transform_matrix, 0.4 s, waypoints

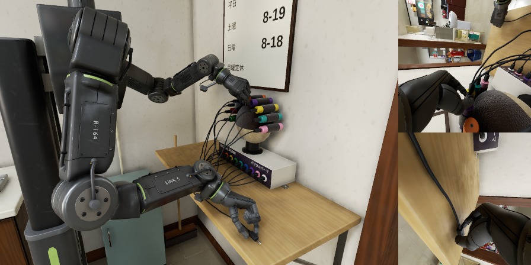R 379 -327 14, -3 -68 -73, 100 -4 0, 10, tips 13 24 104, 13 56 105, 5 37 62, -8 33 55, -18 33 50. L 577 -39 306, 68 -1 -73, 0 100 0, 0, tips 18 -31 103, 14 -50 105, 6 -38 53, -9 -36 47, -19 -35 42. Base. Camera 44 -704 444, 43 86 -29, 89 -45 -2
right matrix: 0.028 0.999 -0.026 0.379 0.728 -0.039 -0.684 -0.327 -0.685 0.000 -0.729 0.014; gripper: 0.010; thumb: 0.013 0.024 0.104; index: 0.013 0.056 0.105; middle: 0.005 0.037 0.062; ring: -0.008 0.033 0.055; little: -0.018 0.033 0.050
left matrix: -0.732 0.003 0.681 0.577 -0.001 1.000 -0.006 -0.039 -0.681 -0.005 -0.732 0.306; gripper: 0.000; thumb: 0.018 -0.031 0.103; index: 0.014 -0.050 0.105; middle: 0.006 -0.038 0.053; ring: -0.009 -0.036 0.047; little: -0.019 -0.035 0.042
base: 0.000 0.000 0.000

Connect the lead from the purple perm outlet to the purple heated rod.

right matrix: 0.019 1.000 -0.020 0.382 0.730 -0.028 -0.683 -0.326 -0.684 -0.002 -0.730 0.013; gripper: 0.011; thumb: 0.013 0.023 0.104; index: 0.013 0.055 0.105
left matrix: -0.730 -0.005 0.683 0.571 -0.006 1.000 0.001 -0.038 -0.683 -0.003 -0.730 0.302; gripper: 0.001; thumb: 0.018 -0.030 0.103; index: 0.014 -0.049 0.105
